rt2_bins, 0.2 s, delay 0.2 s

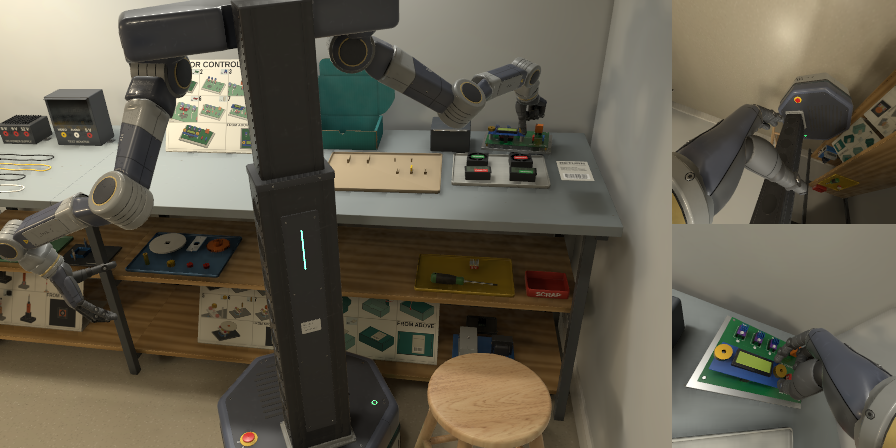R 242 -802 864, 2 -1 -100, 66 -75 2, 10, tips 5 29 124, 27 63 126, 7 45 70, -10 41 62, -22 41 57. L 25 425 748, 26 -89 -38, 48 -23 85, 96, tips 15 12 123, 21 -106 124, 4 -106 125, -13 -107 122, -28 -104 102. Base. Camera -1228 220 1545, 83 -24 -50, -30 -95 -6

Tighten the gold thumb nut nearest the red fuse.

0 128 128 128 128 128 128 255 134 135 126 124 121 125 128 128 128 128 128 128 128 128 128 128 128 128 128 128 128 0 128 128 128 128 128 128 128 128 128 128 128 128 128 128 128 128 128 128
